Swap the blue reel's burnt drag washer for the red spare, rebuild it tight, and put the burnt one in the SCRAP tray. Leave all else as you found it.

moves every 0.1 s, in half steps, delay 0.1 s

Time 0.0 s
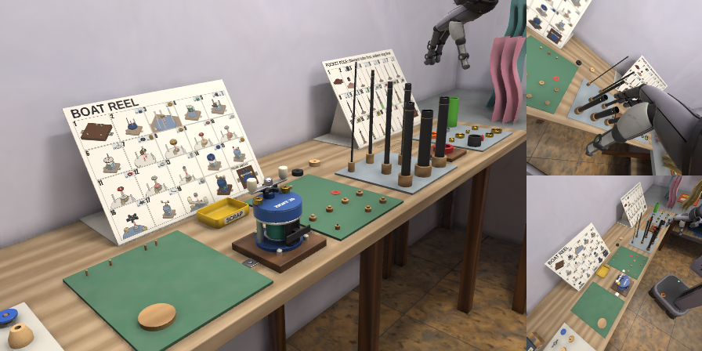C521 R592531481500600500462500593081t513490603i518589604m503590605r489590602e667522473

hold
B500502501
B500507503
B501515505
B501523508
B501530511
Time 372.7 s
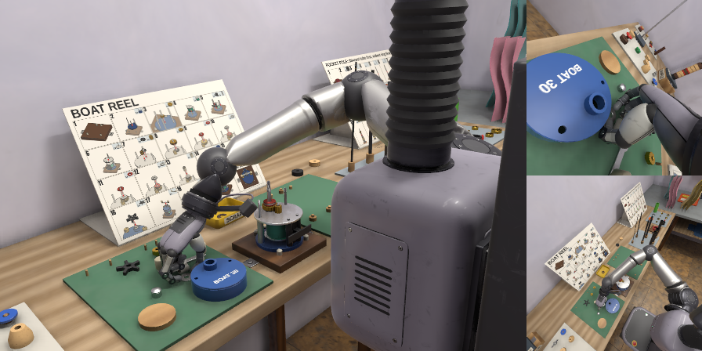C521 R462609416500600500426500432010t514523590i515554591m506537561r491533555e544541455

Rm500500497
Rr500500498
Rm500500497r500500498
hold
Rm500500498r500501498
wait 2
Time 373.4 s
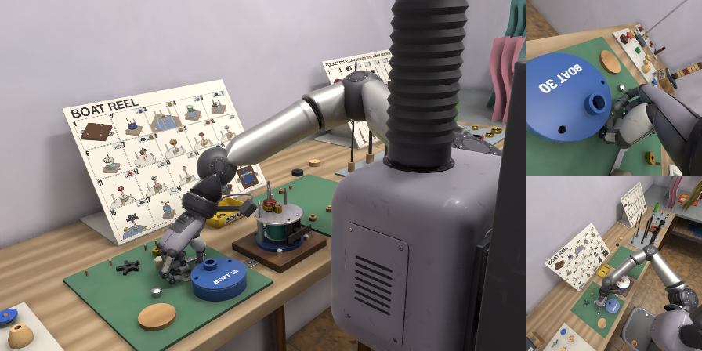C521 R462609416500600500426500432010t514523590i515555591m506537555r491534549e544541455

R499496498
R499488498m500500499r500501499
R501480497
R502476499
R502482499
hold
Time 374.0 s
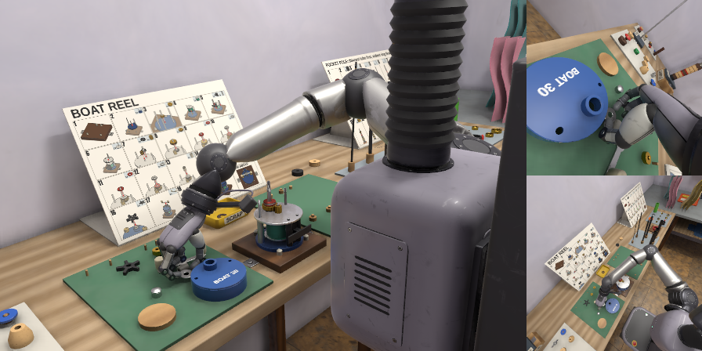C521 R462606416501600500426500433010t514523591i515554591m506537554r491535548e545539454

hold
hold
R499486498
R499474498
R499466498
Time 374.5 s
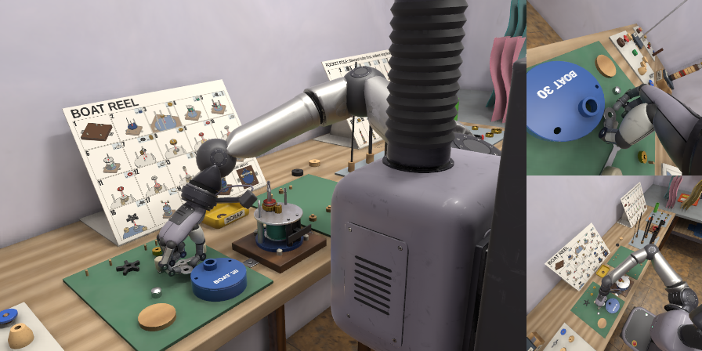C521 R462604416501600500426500432010t514523591i515554591m506537554r491535548e545539454

R501462497501502502500
R505448502501512502500
R513434507499524503500
R525424519498534501500
R539424528500536500500e570454492
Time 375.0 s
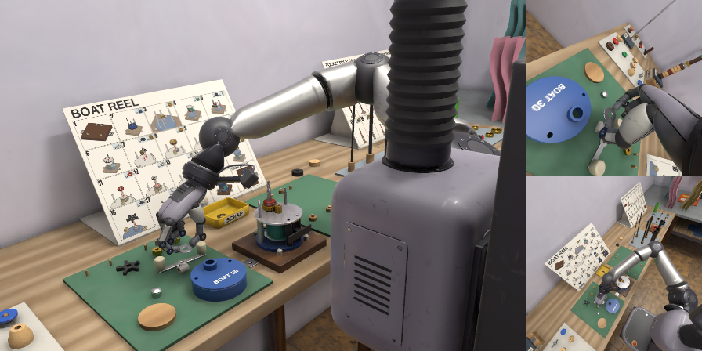C521 R463593417499600500421499439010t514523591i515554591m506537554r491535548e549533453

R551430535500538500500
R559438542499538498500
R564446546499538498500
R568454551499538498500
R572462553502536499500
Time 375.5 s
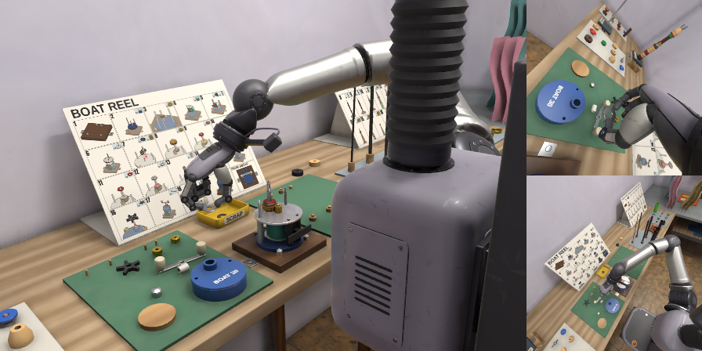C521 R475579426499600500407499464010t514523591i515554591m506537554r491535548e566525451

R574468553500536500500e595516488
R574476553500536500500
R572482553499538498500
R565490550501538497500
R556496541501536497500
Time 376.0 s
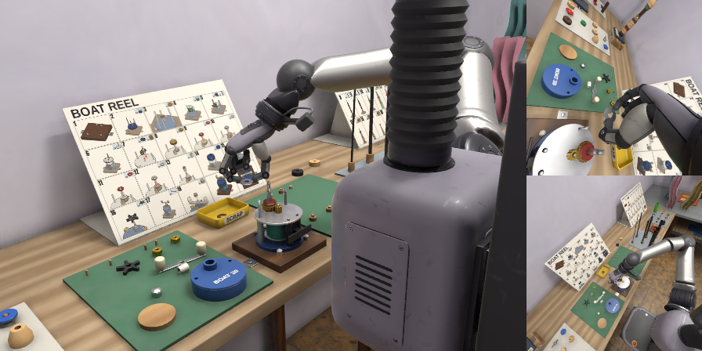C521 R491574439499600499400499492010t514523591i515554591m506537554r491535548e587528449

R543506532502524499500
R532512524
R518512513
hold
hold
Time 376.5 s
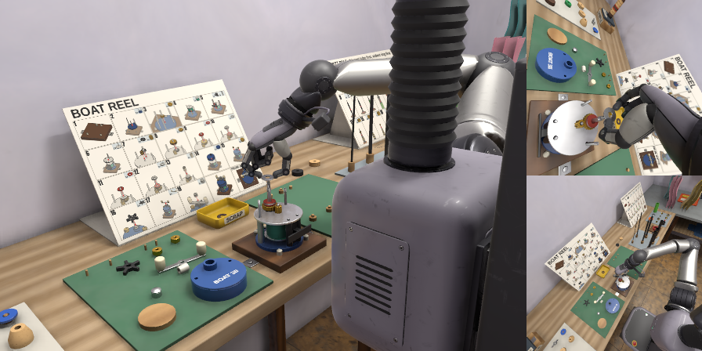C521 R499575445499600500400499506010t514523591i515554591m506537554r491535548e597535447

hold
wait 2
R499500498499502498500
R500500500
R500502500
R500504500
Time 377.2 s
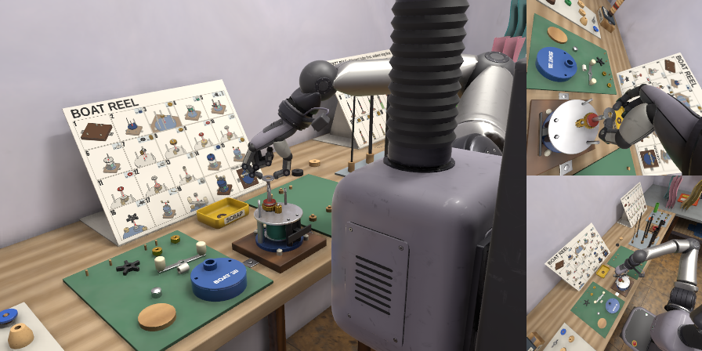C521 R500575445500600500400500506010t514523591i515554591m506537554r491535548e597534447

R499508498
R499512498
R499512498
R499512498t500504498i500496500
R499512498
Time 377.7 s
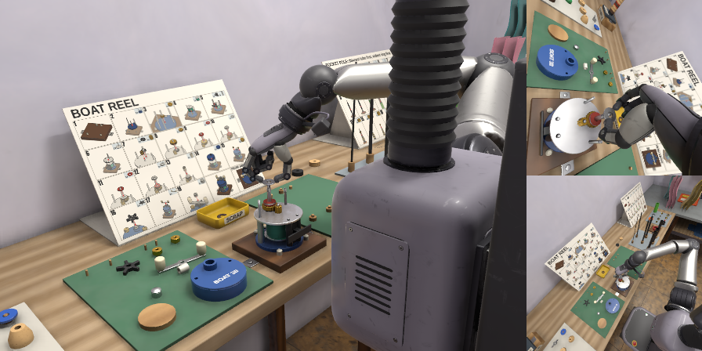C521 R500578445500600500400500506010t514523591i515554591m506537554r491535548e597535447

R499512498
R497512499
R497512499t500503499i501497499m500500501
R499512498t500502499r500500501
R499512498m500500502
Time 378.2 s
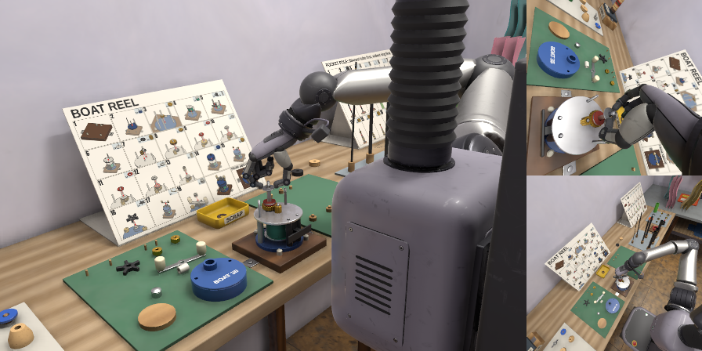C521 R500580445500600500400500506010t514524590i515555592m506537554r491535548e597536447

R499512498m500500502r500499502
R499512498
R499512498
R499512498
R499512498
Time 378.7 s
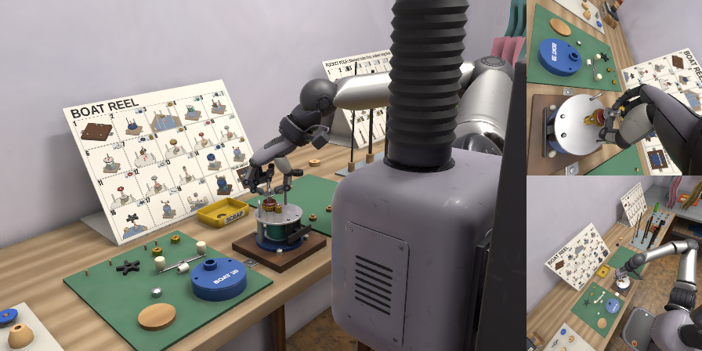C521 R500583445500600500400500506010t514524590i515555592m506537557r491534550e597536447

R499512498
R499512498
R499512498
R499510498
hold
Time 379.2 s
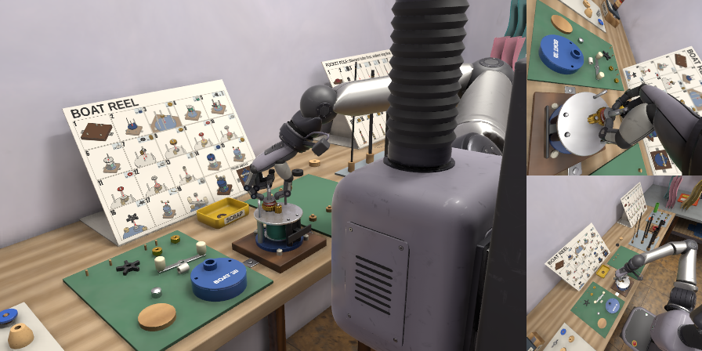C521 R500586445500600500400500506010t514524590i515555592m506537557r491534550e597537448

hold
hold
Ri500497499
Rt500501500i500499500
Rt500499500i500501500
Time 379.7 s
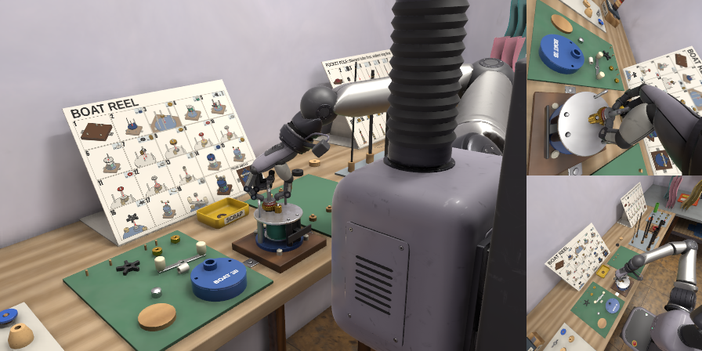C521 R500586445500600500400500506010t514523590i515554592m506537557r491534550e597537448

Rt500498500i500502500
Rt500496500i500504500
Ri500505500
Ri499504500m500500502r500500502
Rm500500504r500499503
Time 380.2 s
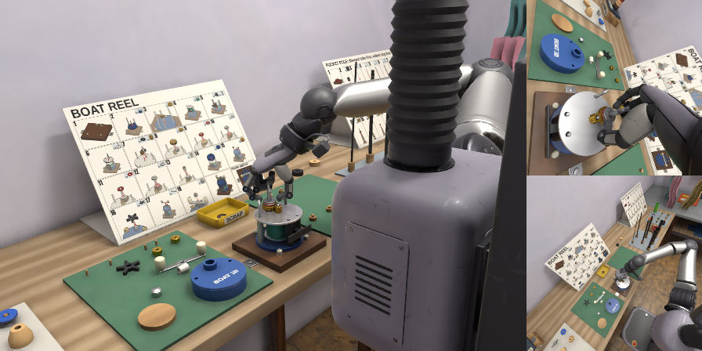C521 R500587445500600500400500506016t514520591i515559592m506537557r491534550e597537448

R497496499
R497482499m500500503r500500503
R499466498m500500502
R499454498
R499450498r500500501
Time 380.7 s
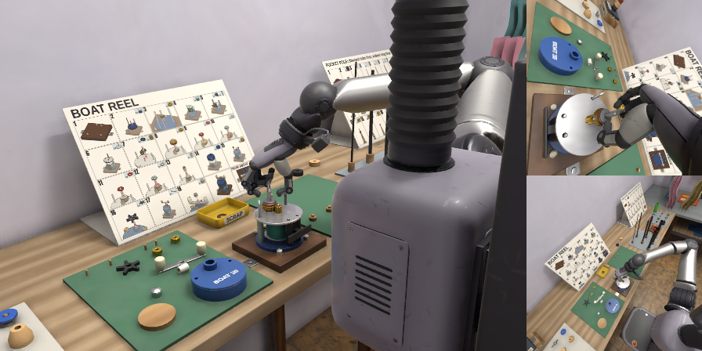C521 R500583445500600500400500507017t514519591i514560592m506537561r491534555e597537448

R499448498
R497450499m500500501e499492498
R499466498
hold
hold
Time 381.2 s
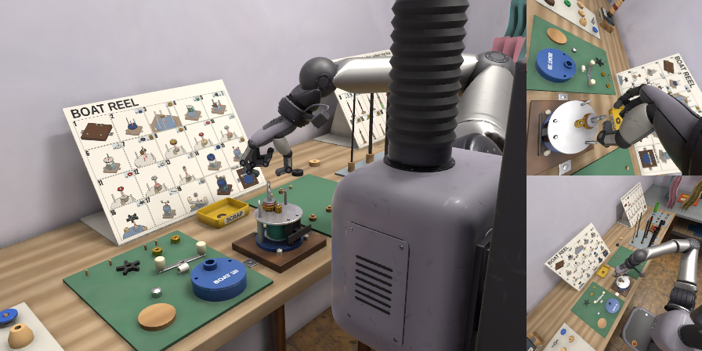C521 R500574445500600500400500506017t514519591i514560592m506537562r491534555e597534447

hold
hold
hold
hold
R497500499
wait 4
Rt500498503i499503504
Rt500491510i498512511
Rt499479513i498522512
Rt500475510i500522508
Rt499480504i501516501
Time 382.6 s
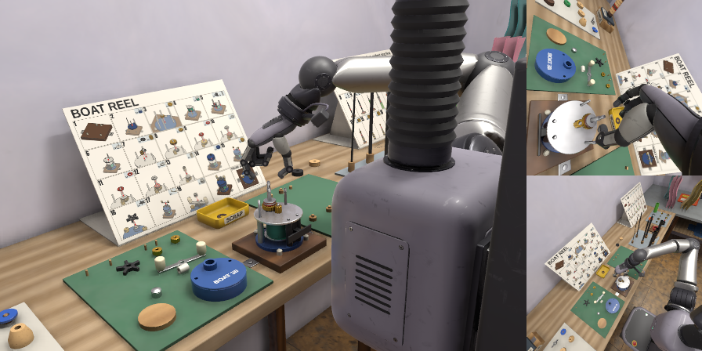C521 R499574445500600500400500506032t514511600i512573603m506537563r491534555e597534447

hold
Rt499495499
hold
Ri500501500
R489494492504508498500t500508501i500487501
R467484479509522495500t500513501i500483501
